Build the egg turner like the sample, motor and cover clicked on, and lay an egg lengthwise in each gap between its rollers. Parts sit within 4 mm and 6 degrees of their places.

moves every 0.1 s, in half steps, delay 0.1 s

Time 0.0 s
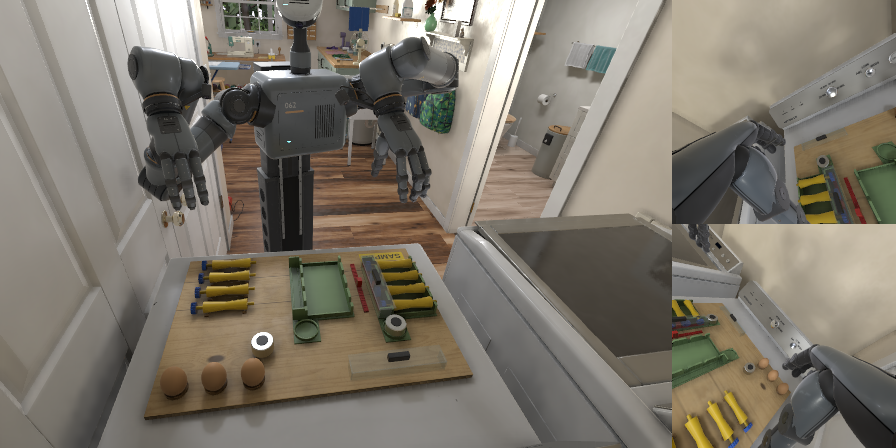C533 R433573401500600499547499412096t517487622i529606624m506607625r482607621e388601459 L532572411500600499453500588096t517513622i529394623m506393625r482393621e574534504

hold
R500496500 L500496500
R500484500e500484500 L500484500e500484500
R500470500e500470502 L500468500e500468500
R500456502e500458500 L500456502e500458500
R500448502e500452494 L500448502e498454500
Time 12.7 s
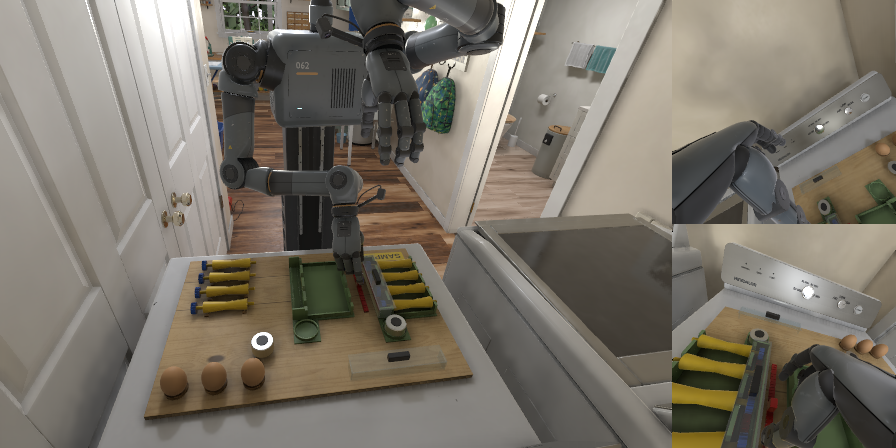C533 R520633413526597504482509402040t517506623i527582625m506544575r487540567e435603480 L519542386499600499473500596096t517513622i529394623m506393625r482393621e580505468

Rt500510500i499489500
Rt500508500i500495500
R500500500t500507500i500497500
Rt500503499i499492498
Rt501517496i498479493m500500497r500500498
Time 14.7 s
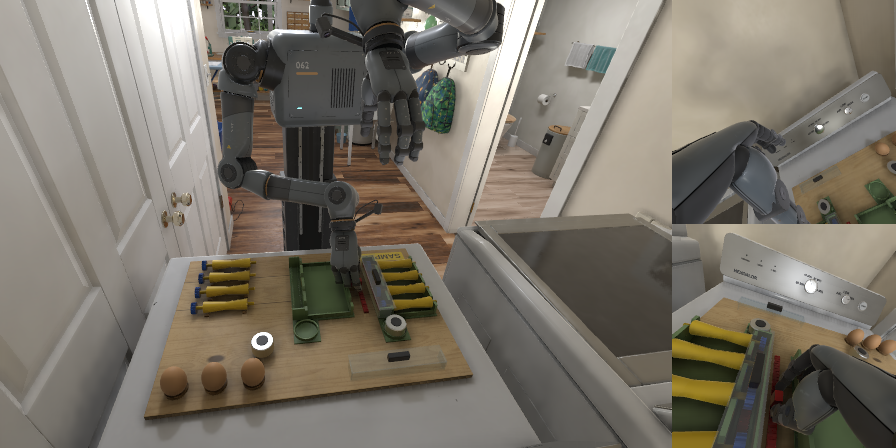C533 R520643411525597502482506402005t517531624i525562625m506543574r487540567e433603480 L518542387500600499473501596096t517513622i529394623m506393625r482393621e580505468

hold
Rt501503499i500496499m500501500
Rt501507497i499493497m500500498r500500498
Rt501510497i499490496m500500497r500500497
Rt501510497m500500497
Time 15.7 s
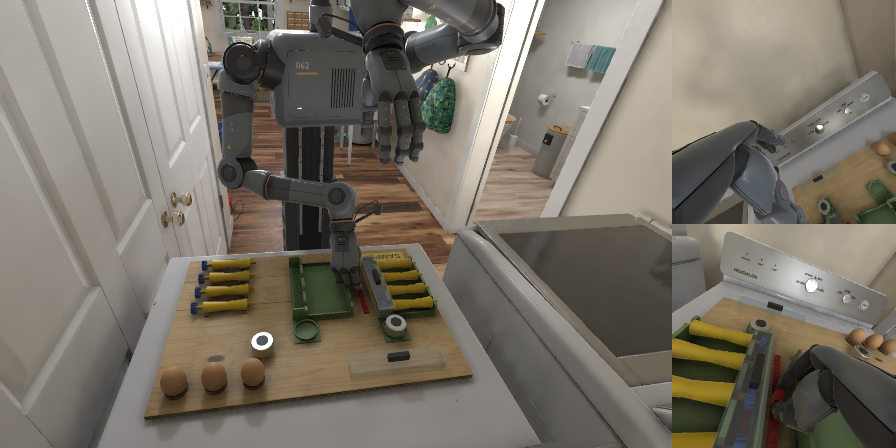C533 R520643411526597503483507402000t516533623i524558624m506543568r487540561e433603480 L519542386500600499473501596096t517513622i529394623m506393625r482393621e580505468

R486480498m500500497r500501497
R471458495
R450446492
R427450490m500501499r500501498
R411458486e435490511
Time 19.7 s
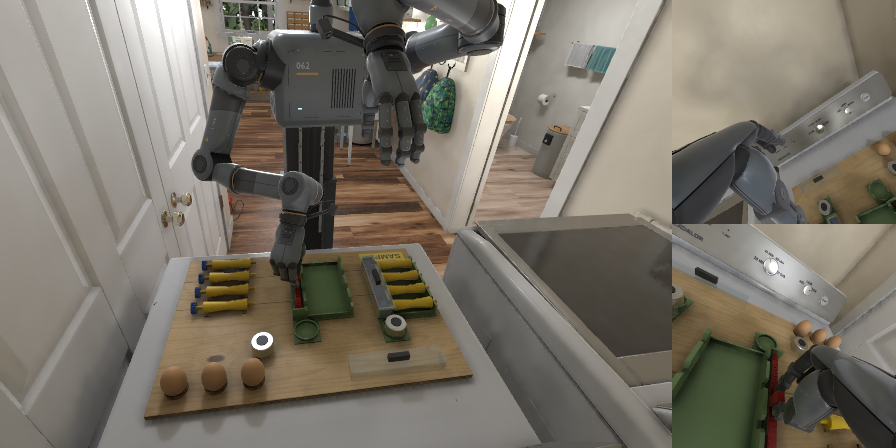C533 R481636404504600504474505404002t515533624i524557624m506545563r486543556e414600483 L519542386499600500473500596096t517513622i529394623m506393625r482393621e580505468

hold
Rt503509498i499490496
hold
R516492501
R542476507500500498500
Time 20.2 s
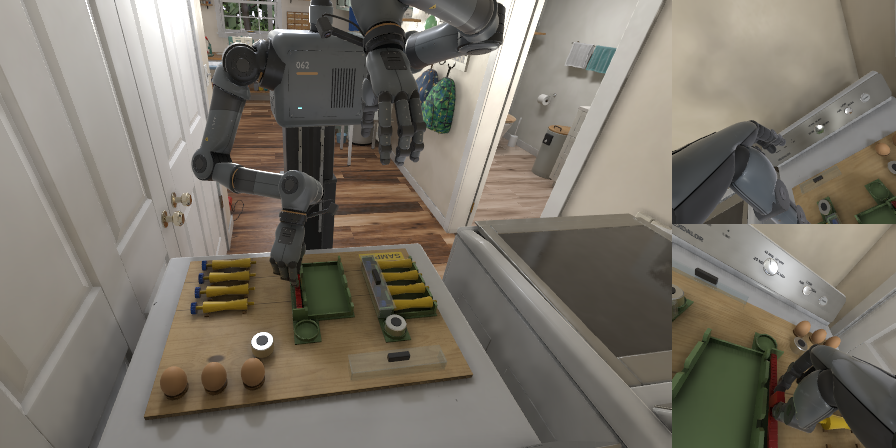C533 R481636405504600504474505404002t514533624i524556624m506545563r486543556e414599483 L519542386499600499473500596096t517513622i529394623m506393625r482393621e580504468

R569470513499500496500
R592482519497500494500e559508476
R603498522e565506477
R605510519499498496500e572506482
R596524519499498494500e567504489
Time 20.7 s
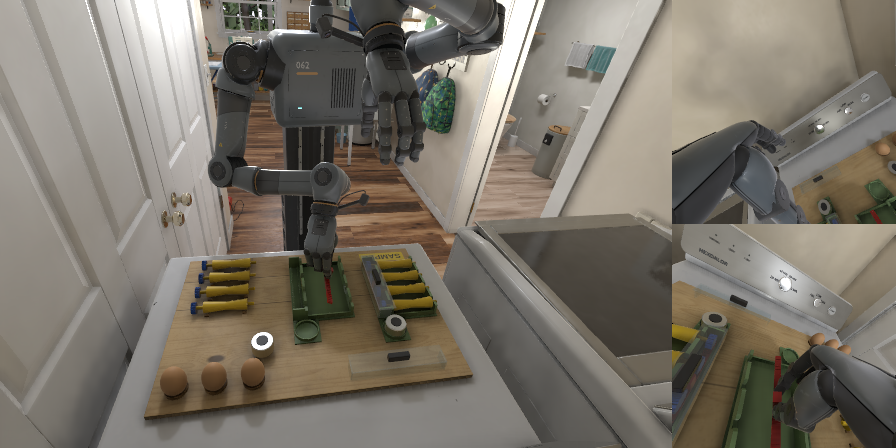C533 R503632409507600503474504403002t515532624i524556624m506545563r486543556e427601478 L519542386500600499473500596096t517513622i529394623m506393625r482393621e580504468

R586542518499500494500e550496482
R561548514e526492475
R530546507499500496500e510494486
R509540503
R500534502
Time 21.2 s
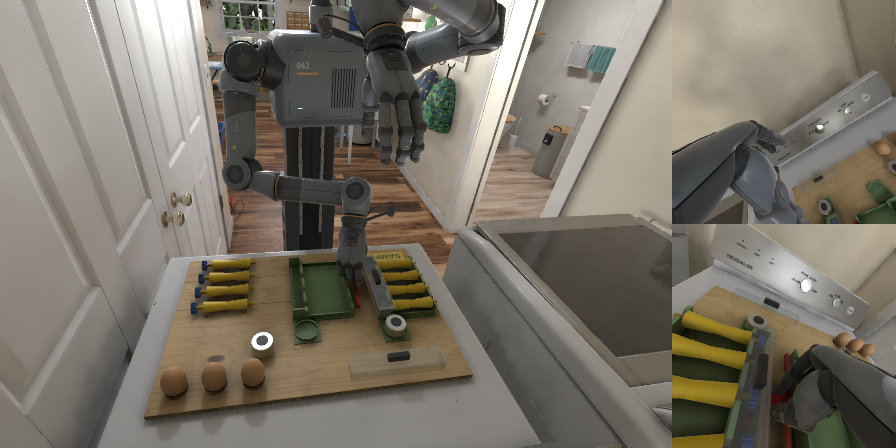C533 R520641412510599502475504403002t514532624i524556624m506545563r486543556e439601473 L519542386499600499473500596096t517513622i529394623m506393625r482393621e580505468

R498524500t502505499i500495498
Rt501500500i500501500
Rt500499500i500501500
Rt500497500i500502500
R496518501t500497500i500503500
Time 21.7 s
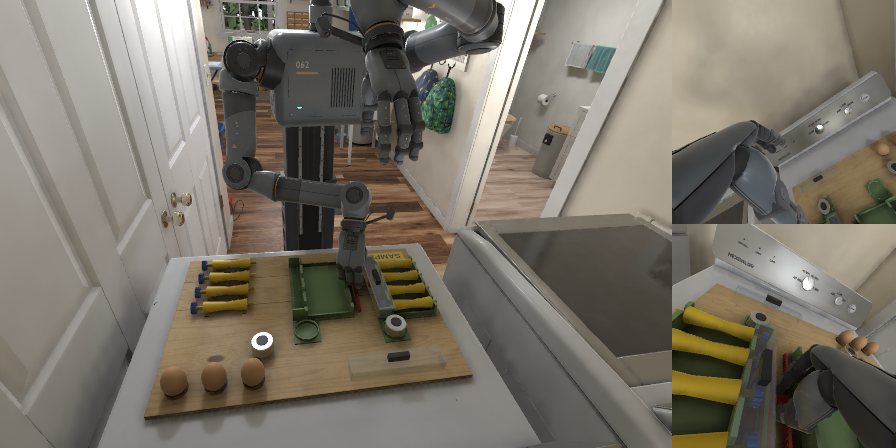C533 R521644412511599501475504403002t514532624i524557624m506545563r486543556e439601474 L519542387500600499473501596096t517513622i529394623m506393625r482393621e580504468

Rt501496500
Rt502491500i501510501m500498503r500499504
Rt503490501i501512502m500499508r500497506
Rt504489501i501514502r500497507
Rt503491501i501515502m500502512r500498505
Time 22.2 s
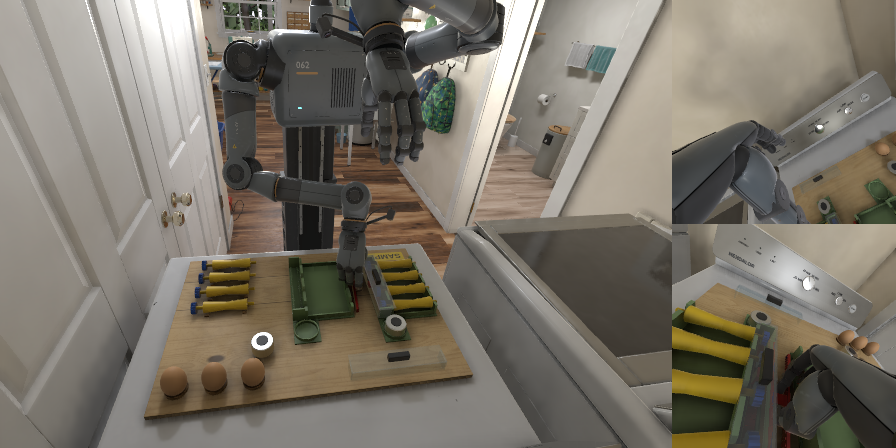C533 R521644412511599501475504403006t516528623i525560623m506543567r487541561e439601474 L519542387499600499473501596096t517513622i529394623m506393625r482393621e580504468

Rt502492501i501516503m500502510r500499504
Rt502493501i502515503m500502509r500500504
Rt501497501i501512503m500501503r500501504
Rt500505500i501504502m500500498r500501501
Rt500510498i500499500r500500497
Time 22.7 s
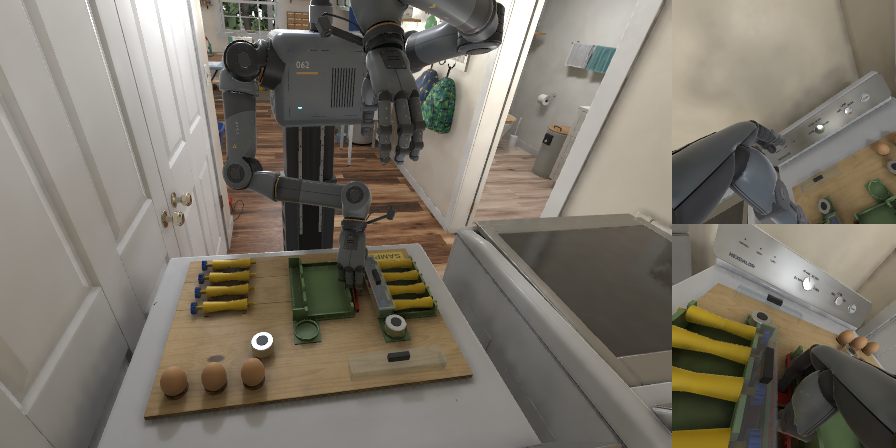C533 R521644412511599501476504403013t518524623i525563623m506544578r487540567e439601474 L519541387500600499473501596096t517513622i529394623m506393625r482393621e580504468

R493500495504498497500t500512498i500496500m500499497r500500497
R493470495504494489500t500513497i500496499m500499497r500500497
R495452495505492483500t499495501i501506502m500500499r500500502
R496460499505490481500t499491502
R496480503504492485500t499490502i501507502m500500501
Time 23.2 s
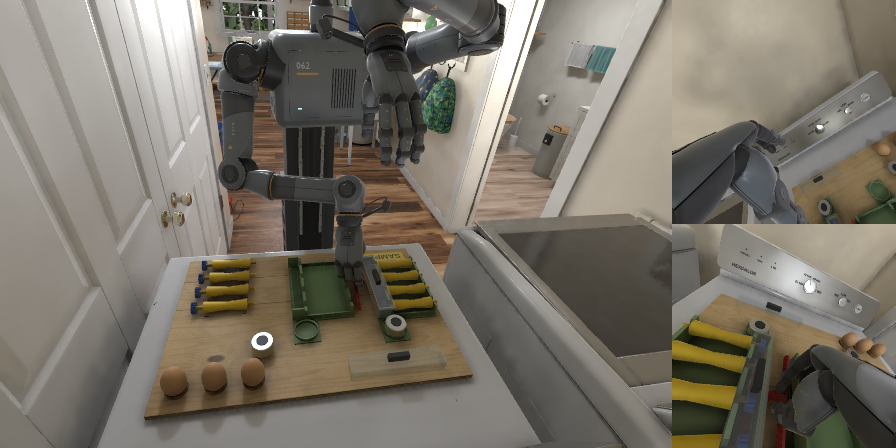C533 R520638411519598505480509402006t517531622i525564624m506544574r487540565e436601475 L519542386499600500473500596096t517513622i529394623m506393625r482393621e580505468

Rt500496501i500502501
R500498500t500499500
Rt500501500i500499500
hold
hold
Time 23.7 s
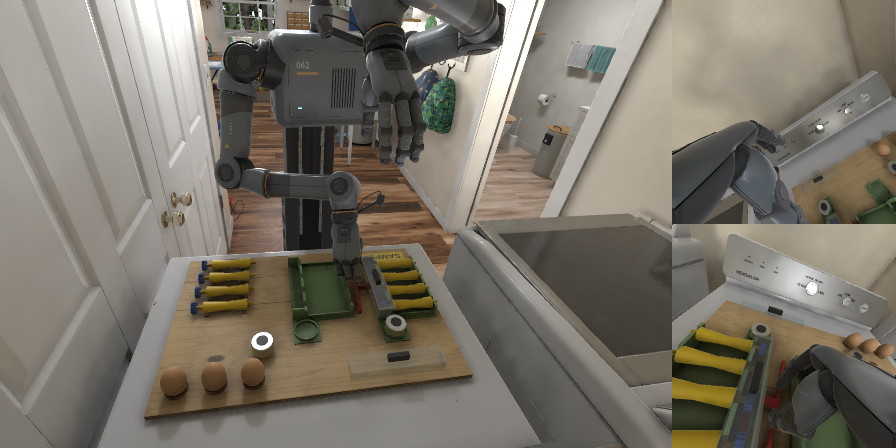C533 R520637412524597507484511402014t517525624i525567625m506544575r487540567e433601476 L519542386499600499473500596096t517513622i529394623m506393625r482393621e580504468

R496510499487502506500
R493518497477502510500
R496520499484500511500e495498495
R500518500493500507500
R502510498499500504500
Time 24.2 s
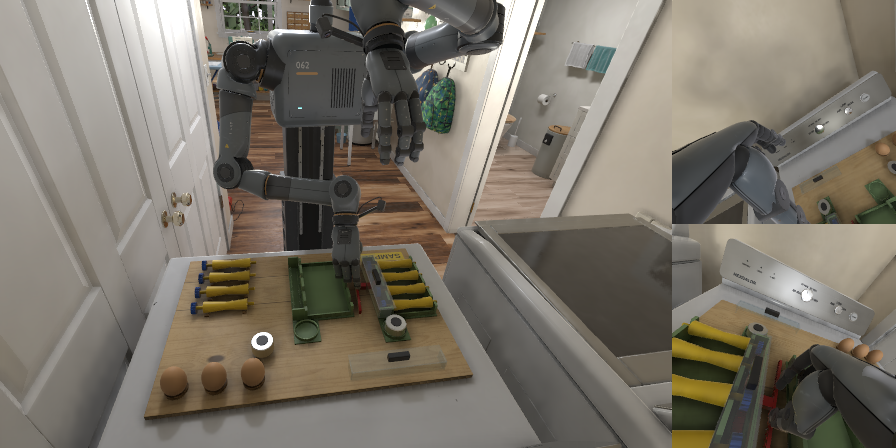C533 R519640411517598496483499402014t517525624i525567625m506544575r487540567e432601476 L519542386499600499473500596096t517513622i529394623m506393625r482393621e580504468

hold
hold
hold
R500504502t500501500
R500508502
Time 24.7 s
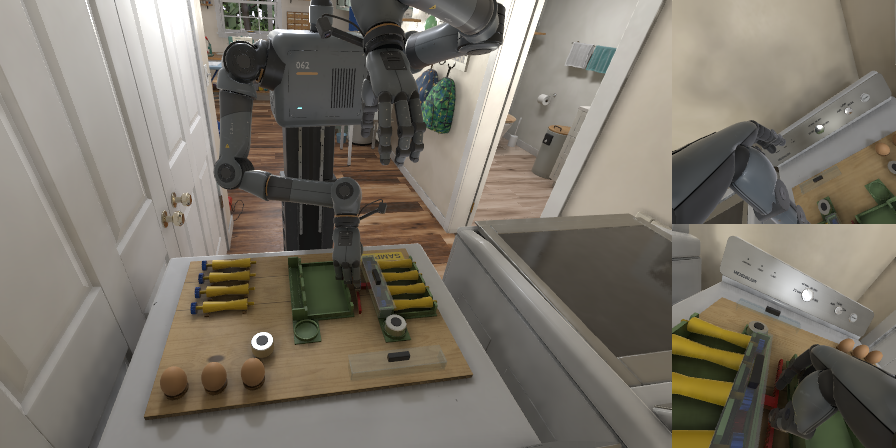C533 R519641411516599496483499402014t517525624i525567625m506544575r487540567e433601475 L519542386499600499473500596096t517513622i529394623m506393625r482393621e580504468

R498508502498502502500
hold
R496508499501498504500
R494506499501498506500t500499500
R492506499499498506500
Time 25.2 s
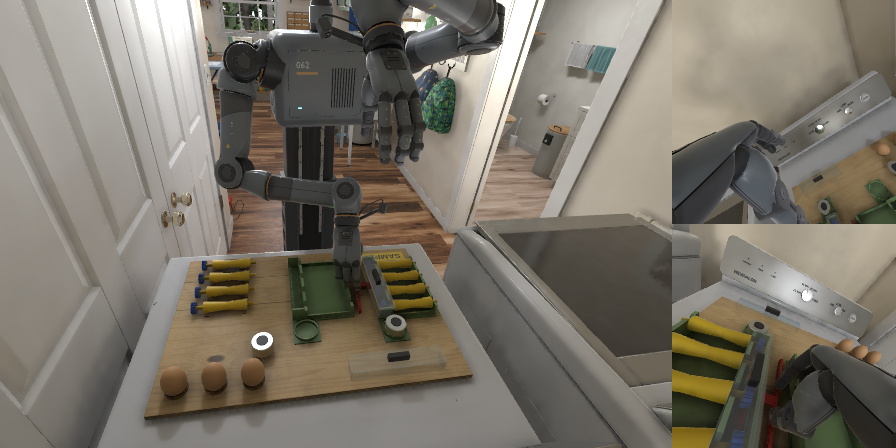C533 R519641411515599496483498402013t517526624i525567625m506544575r487540567e433601475 L519542387499600499473501596096t517513622i529394623m506393625r482393621e580504468

hold
Rt499499500
R500500500500500500500
hold
hold
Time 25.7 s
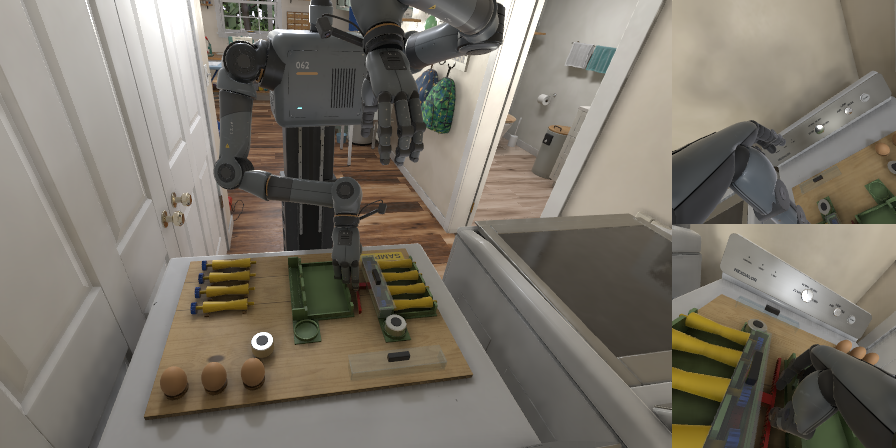C533 R518641411513599495483498401013t517526623i525567625m506544575r487540567e433601475 L519542386499600499473500596096t517513622i529394623m506393625r482393621e580505468

hold
hold
R500500500498500500500
R504496501491498497500
R507492503485496494500
R505494503485496494500
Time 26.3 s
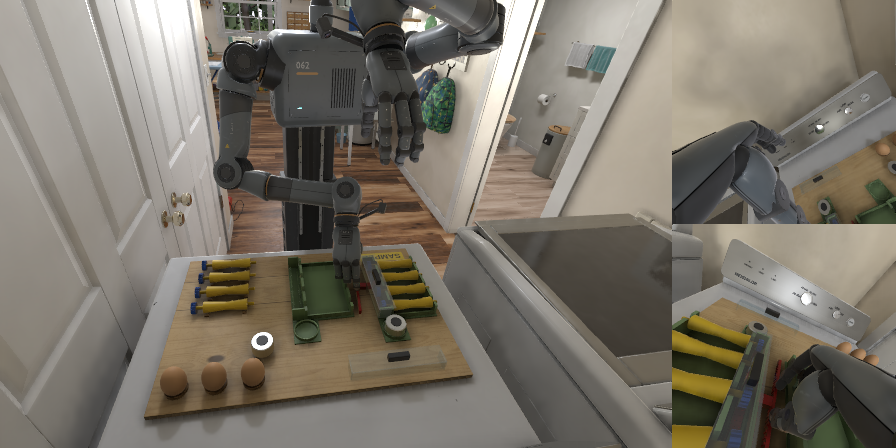C533 R519640411514599491484493401014t517525623i525567625m506544575r487540567e432601475 L519542386499600499473500596096t517513622i529394623m506393625r482393621e580504468

R503500504489498496500
R500506502493500497500
R498508500
R498506498
R498506498500500502500
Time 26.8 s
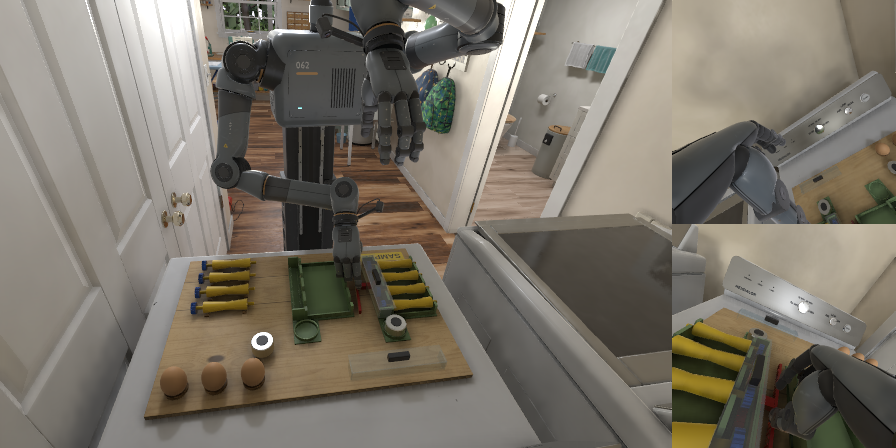C533 R519640411517597484485487402013t517525623i525567625m506544575r487540567e430601476 L519542386499600499473500596096t517513622i529394623m506393625r482393621e580504468

R496506499500498502500
R494506499501496504500
R492504499
R491504497499496506500
R491504497499496506500t499499501
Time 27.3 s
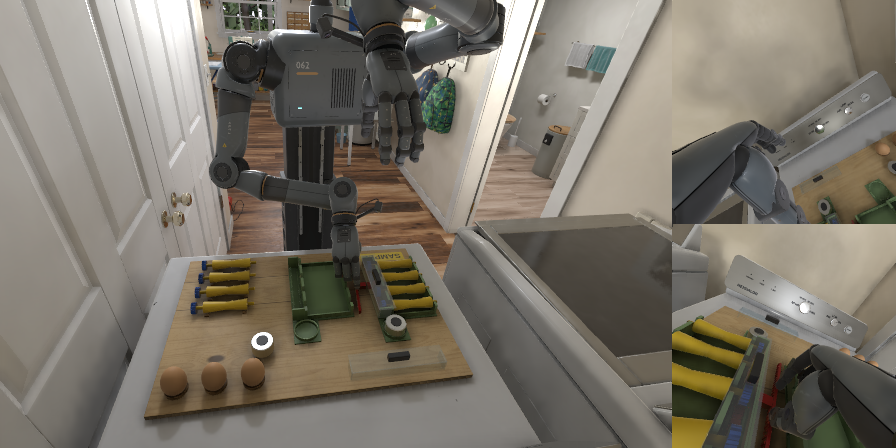C533 R518640411515598485488487402013t517526623i525567625m506544575r487540567e429601476 L519542386499600499473500596096t517513622i529394623m506393625r482393621e580505468

R492504499499496506500
R490504500499496506500
R490504500499496504500
R496500499t499498500
R500494500
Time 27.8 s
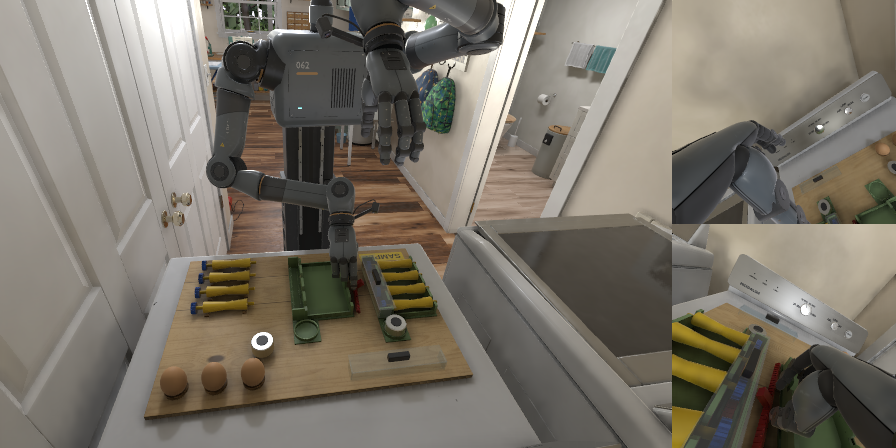C533 R516641411512598484492485401013t516526624i525567625m506544575r487540567e427600475 L519542386499600499473500596096t517513622i529394623m506393625r482393621e580505468

R502492500500500502500
hold
Rt501501500
hold
R500500500502500500500
R506500497512496502500
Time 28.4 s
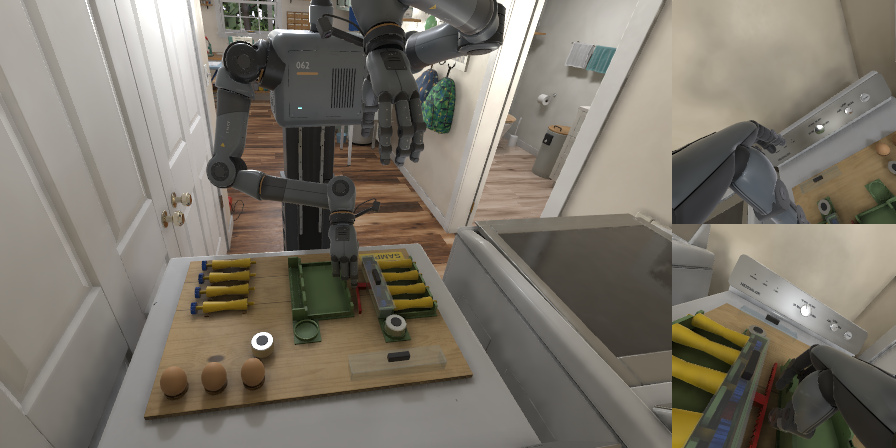C533 R516639411511598484492485401014t517525624i525567625m506544575r487540567e427600475 L519542386499600499473500596096t517513622i529394623m506393625r482393621e580504468

R515498495525490504500
R521498494532486507500e527490467
R519498493532486511500
R517498491532486511500
R513498494528488508500
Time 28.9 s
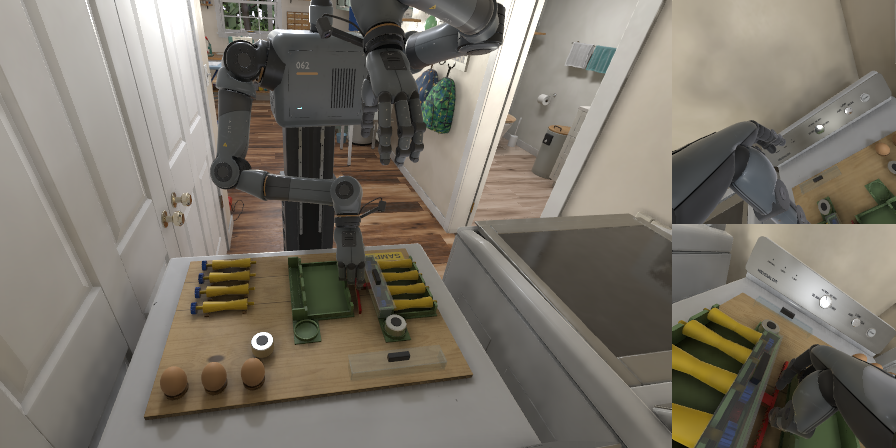C533 R519640410506600507501507400013t517526624i525567625m506544575r487540567e433599469 L519542386500600499473500596096t517513622i529394623m506393625r482393621e580505468

R508502497517492505500
R502506500509498503500
R500510500504500501500
R498512500
R496510499499500504500
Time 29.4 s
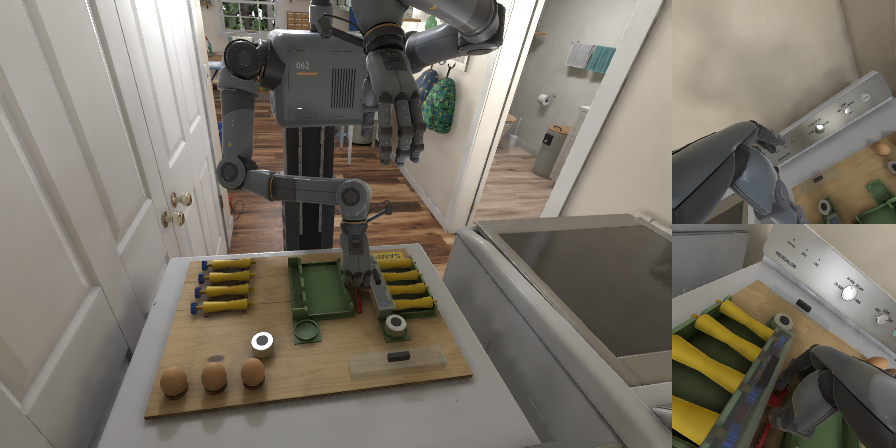C533 R521641410501598522506522403013t517526624i525567625m506544575r487540567e438597465 L519542386500600499473500596096t517513622i529394623m506393625r482393621e580505468

R491504497497502509500
R489500498496504515500
R490500500497504519500
R492500499497504519500
R492500499497504517500
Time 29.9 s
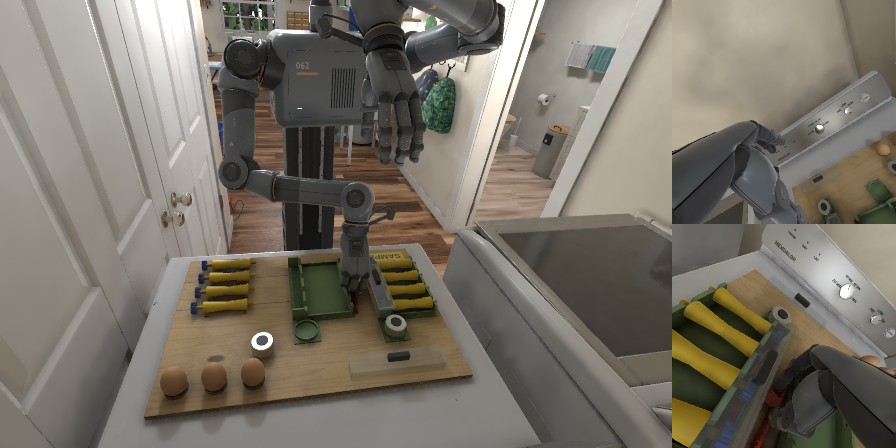C533 R519642410491597521502521402013t517526624i525567625m506544575r487540567e440596464 L519542386500600499473500596096t517513622i529394623m506393625r482393621e580505468

R494500499498502511500
hold
hold
hold
R503502506490504500500
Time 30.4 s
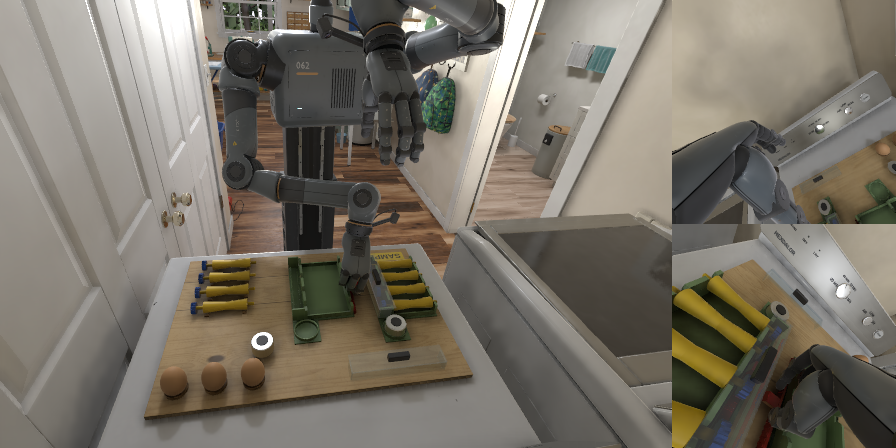C533 R517642409484597519499519402013t517526624i525567625m506544575r487540567e442595463 L519542386499600499473500596096t517513622i529394623m506393625r482393621e580505468

R506504509479508497500
R504506512473510496500
R502510510473510496500
R500514510475510496500e490506512
R499506506477510496500e491504508
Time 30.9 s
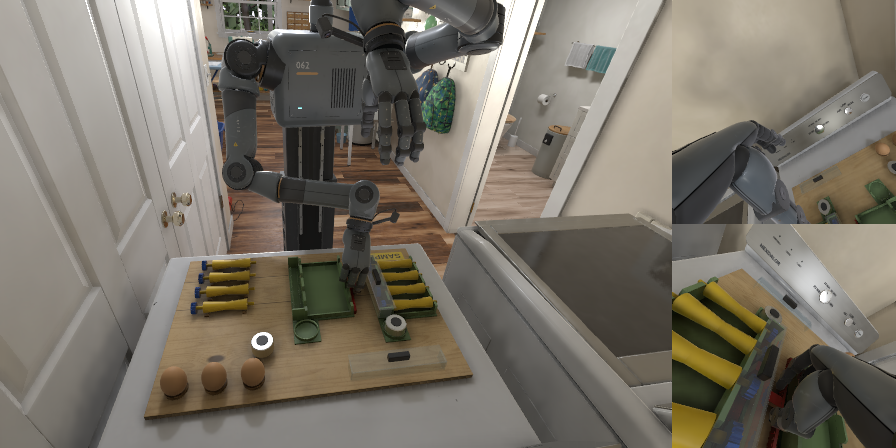C533 R518642411486599505493505400013t517526624i525567625m506544575r487540567e441597466 L519542386499600499473500596096t517513622i529394623m506393625r482393621e580505468

R499504504
hold
hold
Rt500503500i499496500
Rt500505500i499494500
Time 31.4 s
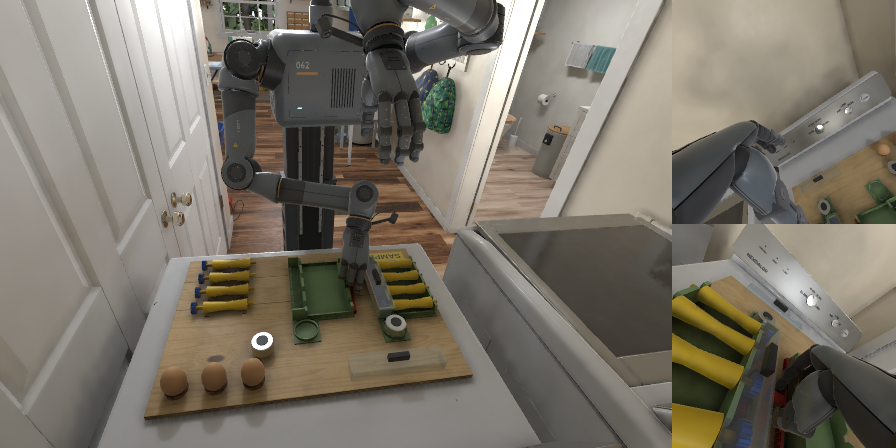C533 R518643411489599493488492401013t516526624i525567625m506544575r487540567e440598467 L519542386499600499473500596096t517513622i529394623m506393625r482393621e580505468

Ri499494500
Rt501506500i500493500
Rt501507500i500493500
Rt501507499i499493499
Rt501509499i499493499
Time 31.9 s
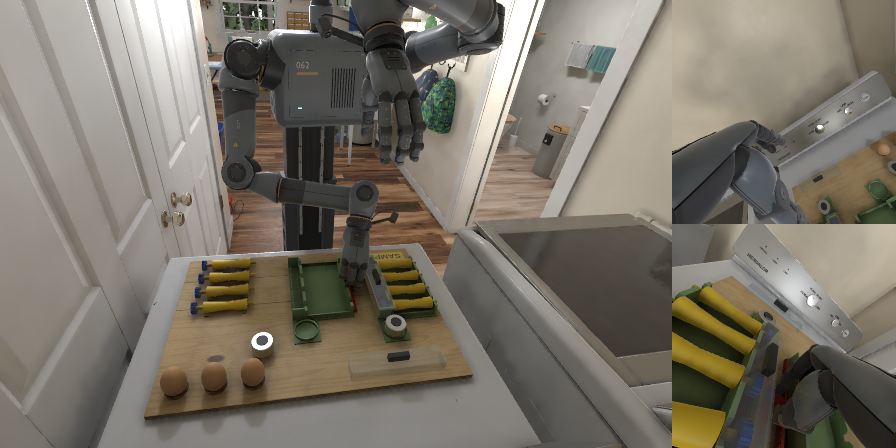C533 R519643412489599494488492401005t516529625i524557626m506544575r487540567e440598467 L519542387499600499473501596096t517513622i529394623m506393625r482393621e580505468

Rt501506499i500497499
Rt501509498i499494498m500500499r500500499
Rt502513496i499491496m500500497r500500497
Rt502516495i499489495
Rm500500497r500500497
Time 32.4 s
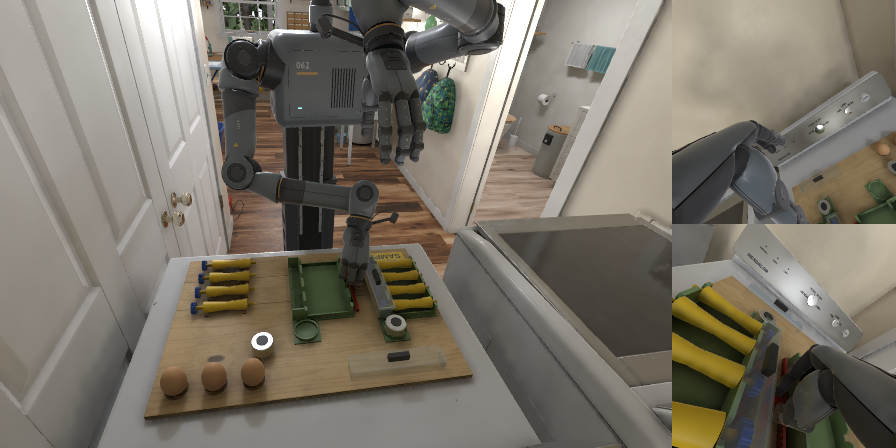C533 R519643412489599494488492401002t515530624i524555625m506544573r487540565e440598467 L519542387499600499473501596096t517513622i529394623m506393625r482393621e580505468

Ri499489496m500500497r500500497
Rm500500497r500500497
Rt504514497m500500497r500500497
hold
R498498498500502498500m500500497r500501497
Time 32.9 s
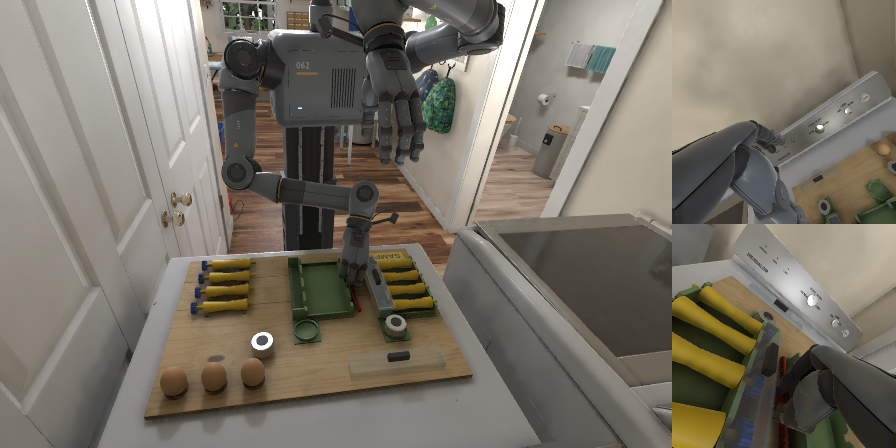C533 R519643412489599494488492401001t515531624i524555625m506544569r487540560e440598467 L519542386499600499473500596096t517513622i529394623m506393625r482393621e580505468

R498490498499504496500
R498480498501506492500
R498474498502506489500t504513496m500500497r500501498
R498466500502506488500
R498460500502506488500
